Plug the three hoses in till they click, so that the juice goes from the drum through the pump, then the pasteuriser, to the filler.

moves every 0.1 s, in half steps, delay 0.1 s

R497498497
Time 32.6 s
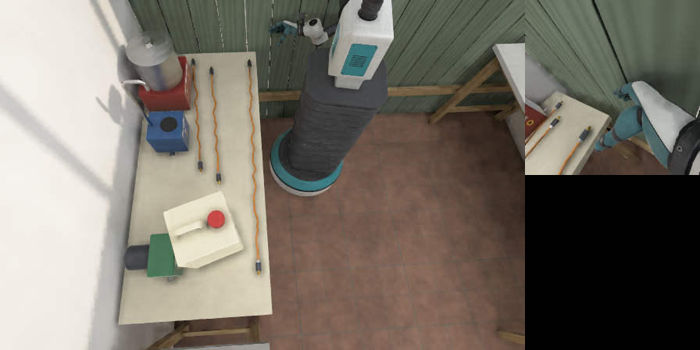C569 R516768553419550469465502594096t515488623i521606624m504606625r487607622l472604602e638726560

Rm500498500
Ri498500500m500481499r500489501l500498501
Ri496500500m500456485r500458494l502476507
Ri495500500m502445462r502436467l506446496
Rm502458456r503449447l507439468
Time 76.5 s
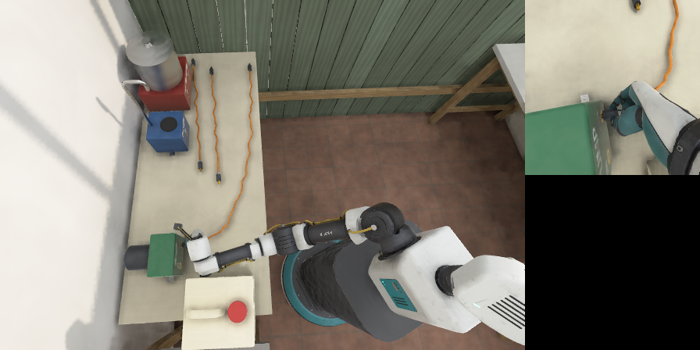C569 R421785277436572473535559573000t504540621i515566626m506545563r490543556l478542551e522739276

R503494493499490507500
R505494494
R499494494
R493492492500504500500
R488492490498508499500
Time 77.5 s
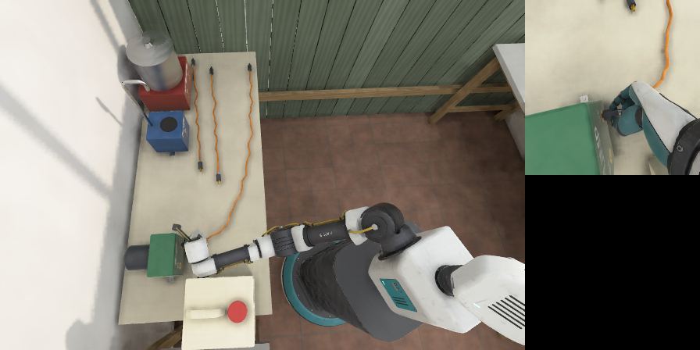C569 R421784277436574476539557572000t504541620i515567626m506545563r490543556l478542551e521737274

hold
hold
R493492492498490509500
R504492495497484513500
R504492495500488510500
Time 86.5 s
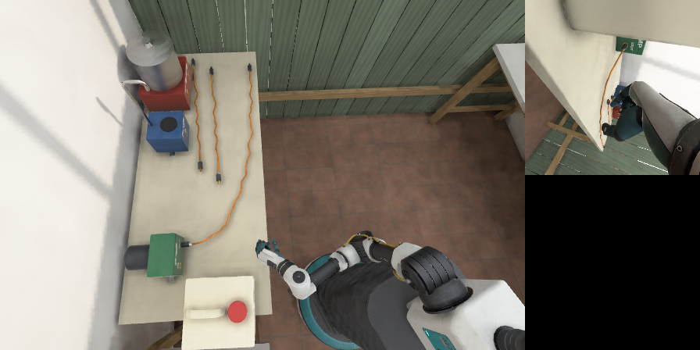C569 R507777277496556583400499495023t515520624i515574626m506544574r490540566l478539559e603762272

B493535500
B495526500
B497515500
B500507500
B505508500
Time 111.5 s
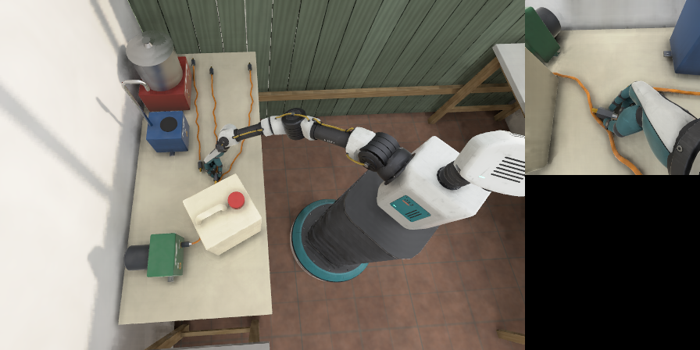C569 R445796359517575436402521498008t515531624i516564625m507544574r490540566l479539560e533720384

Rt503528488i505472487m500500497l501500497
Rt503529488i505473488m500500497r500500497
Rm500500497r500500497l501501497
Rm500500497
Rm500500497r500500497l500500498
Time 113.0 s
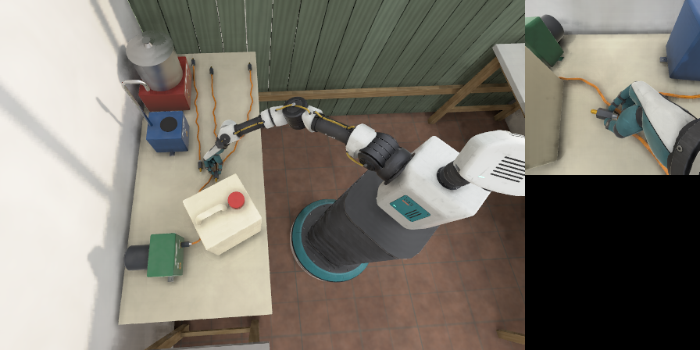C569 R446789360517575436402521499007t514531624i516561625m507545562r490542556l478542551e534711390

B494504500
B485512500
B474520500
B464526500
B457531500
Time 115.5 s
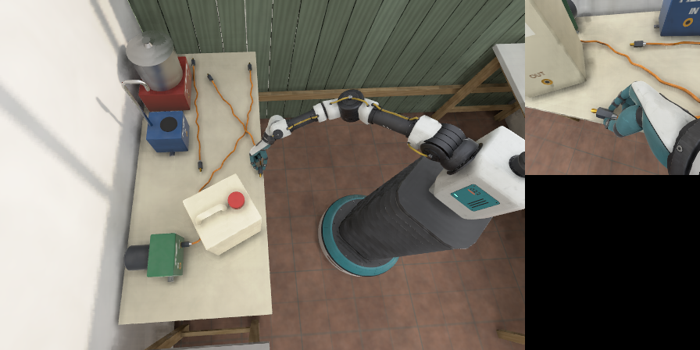C569 R499789366517575436403523501007t516531624i516561625m507545562r490543556l478542551e587710399

R491494457498512496500
R489492456498514499500
R489494456498516499500
R491494457500518500500
R494496457499518502500
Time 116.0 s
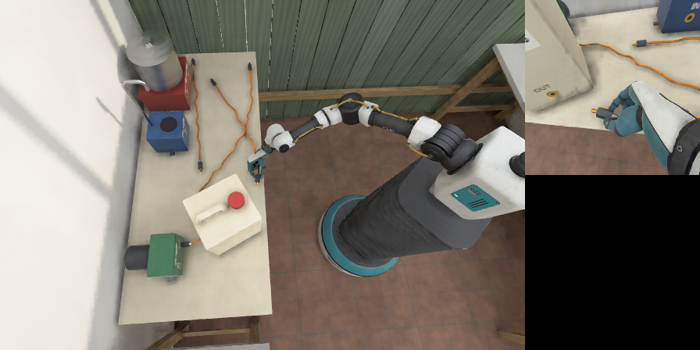C569 R495788355512574433404526512007t516531624i516562625m507545562r490543556l478542551e588715398

R495498458500518503500
R498498460500518503500
R503498461500520503500t503515495i501487496
R506498464502520501500t503513496i501488497
R510496465502520501500
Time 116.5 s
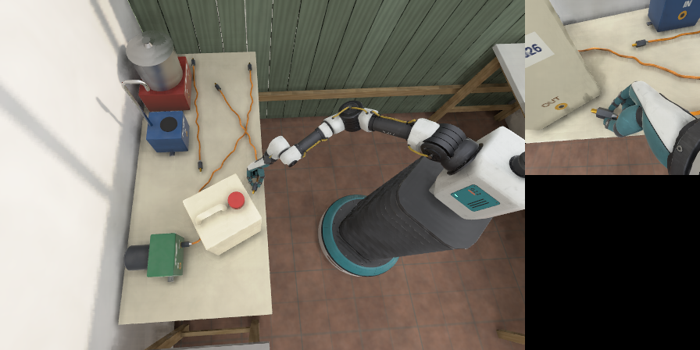C569 R493788345499574433407525528007t515531624i516561625m507545562r490543556l478542551e592724395

R513494464502522501500
R516496467502524501500
R516496467502526501500
R517496470500528503500
R517496470500530503500
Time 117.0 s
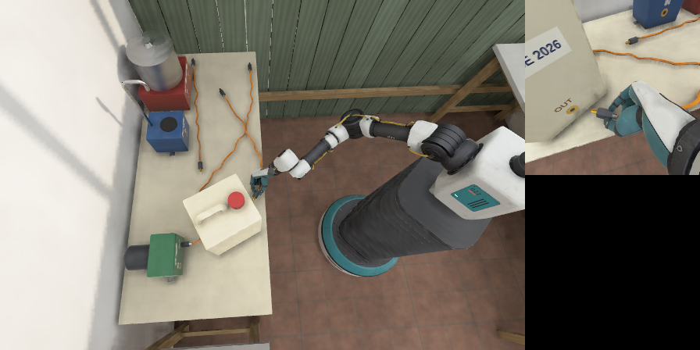C569 R496788336485575435415523547007t515532624i515562626m507545562r490543556l478542551e596733392

R518498471499532504500
R518500471499534504500
R520502472499536504500t502513496i502485495m500500501
R519498469496536505500t502512496i502487495
R521496471495534506500t503515495i503484494
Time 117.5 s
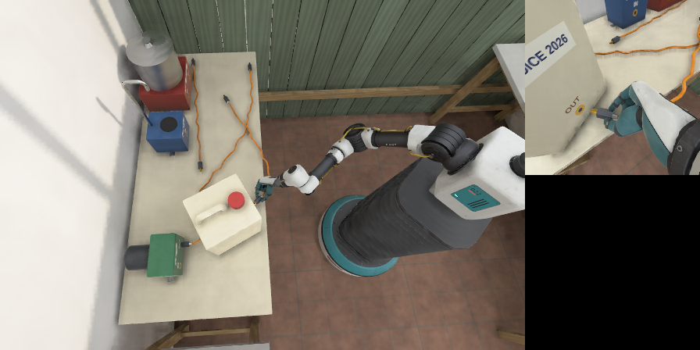C569 R499788329464574443432521570007t515532624i515562626m507545562r490543556l478542551e603745382

R520494475497530507500t504513496i503486495
R518494478498526506500t504514496
R511494486497516503500t504512496i501488496
R505496494t504514496i501486495
Rt505512497i501488496
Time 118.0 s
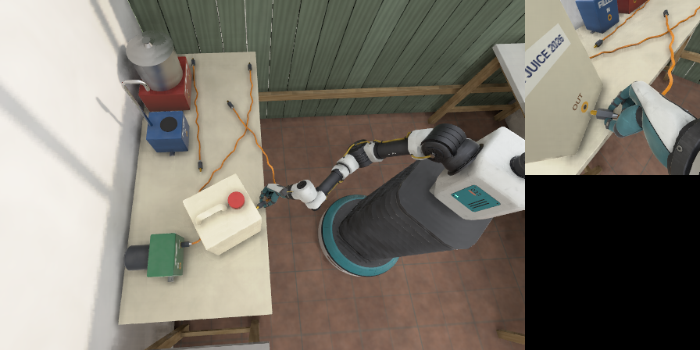C569 R503787323447570451450521584007t514532624i517562625m507545563r490543556l478542551e608754369

hold
Rt505514496i502486496
Rt504517494i502483494
Rt505520493i503480493
Rt505523491i504478490
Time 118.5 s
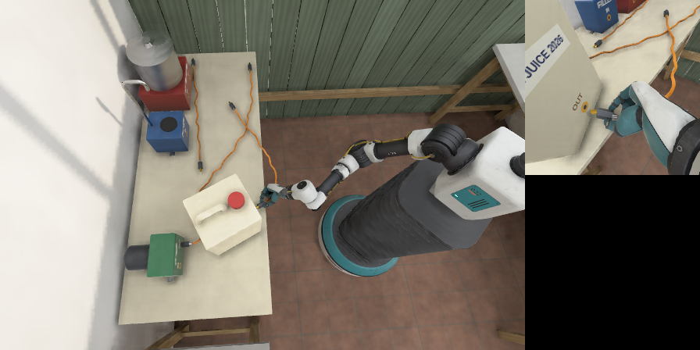C569 R503787323447569451450521584007t515532624i516562625m507545563r490543556l478542551e608754369

Rt505525490i504475489
Rt505523491i503476490
Rt505515495i498484494m500500499
Rt506511497i495488496
R501498498t507512497i499488496
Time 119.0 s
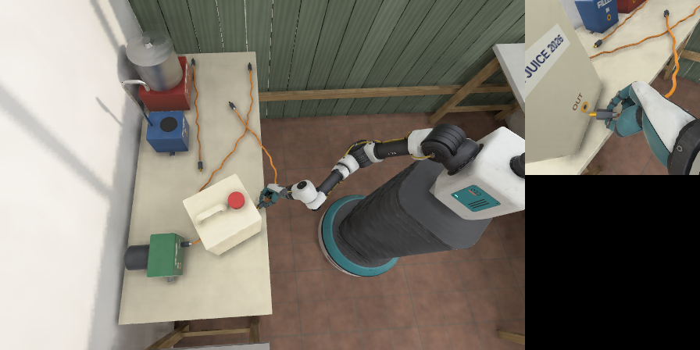C569 R503787323447569451450521584006t513532624i518561625m507545563r490543556l478542551e608754369

R500500500i501489496
Rt505516495i502485495m500500501
Rt504519493i503482493
Rt505522492i504479492
Rt504524490i504477490
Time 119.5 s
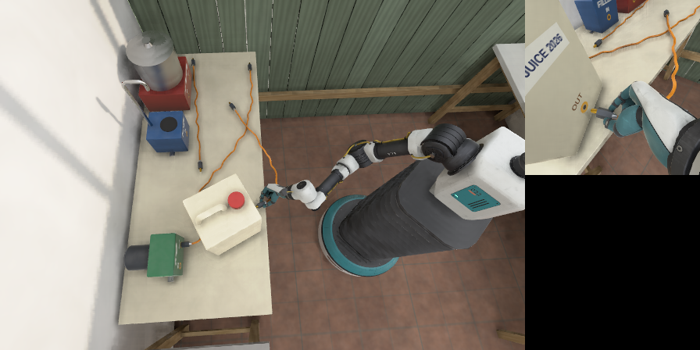C569 R503788324447570451450521584006t516532624i515561625m507545563r490543556l478542551e608754369

Rt505527489i505474488
Rt504524491i504476490
R501496498t504520493i504479492
Rt504524491i503476490
Rt505515495i497483494m500500499
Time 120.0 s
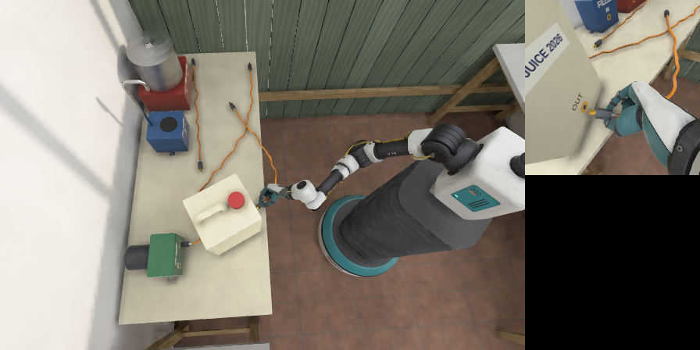C569 R503788323447569451450521584005t515532624i522561625m507545563r490543556l478542551e608754369

Rt505512497i499488496
Rt505512496
Rt504515495i502485494
Rt504519493i503482493m500500501
Rt504522492i504479492
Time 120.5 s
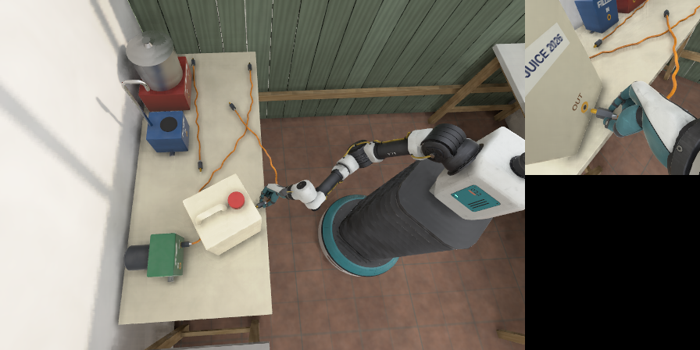C569 R503788323447569451450521584007t516532624i515561625m507545562r490543556l478542551e608754369

Rt504524491i504477491
Rt505526489i505474489
Rt505528488i505472487
hold
Rt504527488
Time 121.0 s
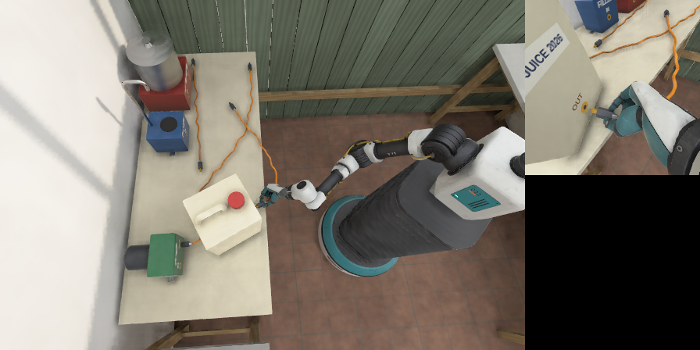C569 R503788323447569451450521584005t516533624i515561625m507545563r490543556l478542551e608754369

hold
hold
hold
Rt504525490i505474488
hold
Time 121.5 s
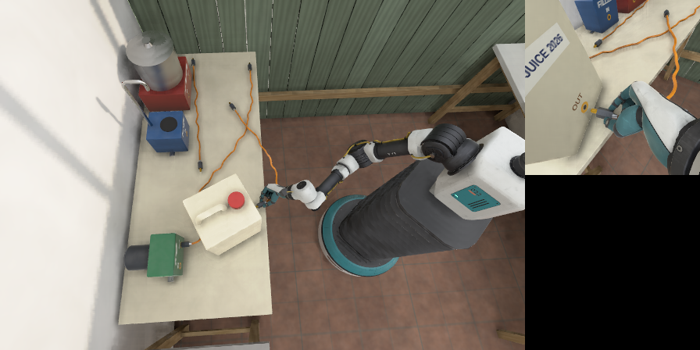C569 R503788323447569451450521584005t516533623i515561625m507545563r490543556l478542551e608754369

hold
hold
Rt503523491i504476490
Rt504526490i505474489
Rt504527489i504473487
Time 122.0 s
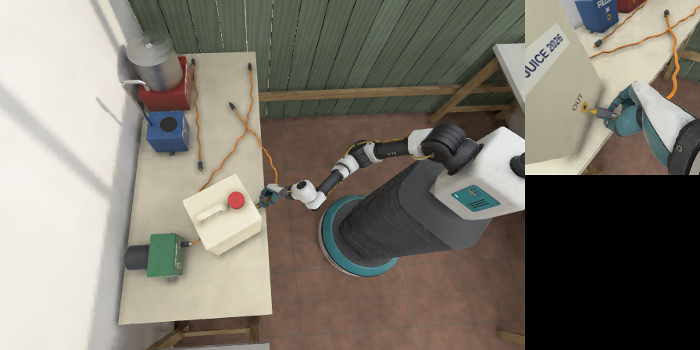C569 R503788323447569451450521584006t516533624i518561625m507545563r490543556l478542551e608754369

Rt504519493i502480492m500500499
Rt503511497i502488496
Rt503512497
hold
hold
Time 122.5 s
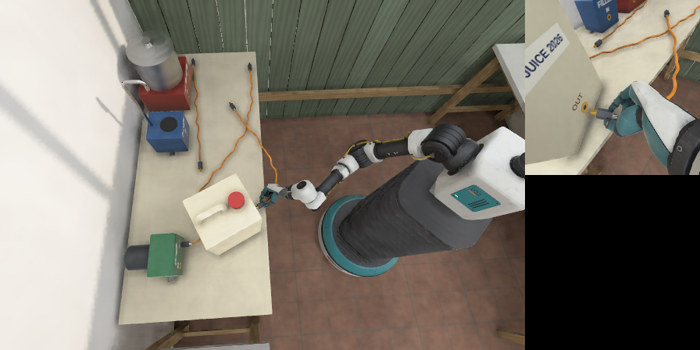C569 R503788323447569451450521584007t515531624i516561625m507545562r490543556l478542551e608754369

hold
R490498497
R478500492500502500500t504513496
R476500491t504515495i502487495m500500501
R485498490t504518494i502484494
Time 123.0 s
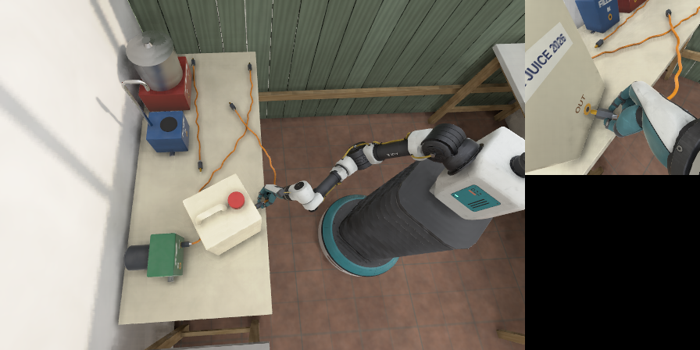C569 R499788323447569451451521584007t515531624i516561625m507545562r490543556l478542551e607754367

R489494491t504513496i502488496
R492492494t504515495i503485495
R497488495t504518494i503482494
R501484496t504521493i504479492
R501482496t504523491i504476490
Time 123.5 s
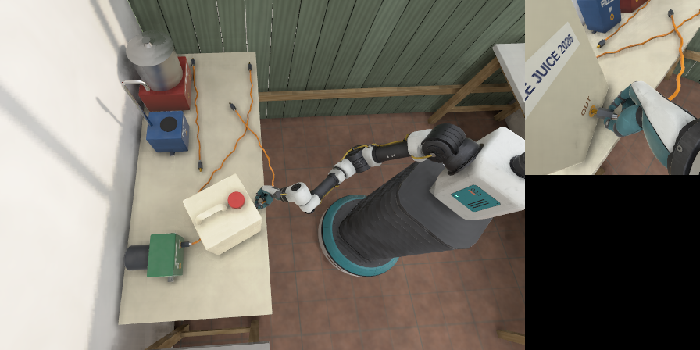C569 R497787321447570452451521585006t515532624i516562625m507545563r490543556l478542551e605754363

R502484494t504526489i504473487
R501486493500502500500t504526489i503471486
R501490493500504500500t503528488i504470486
hold
hold
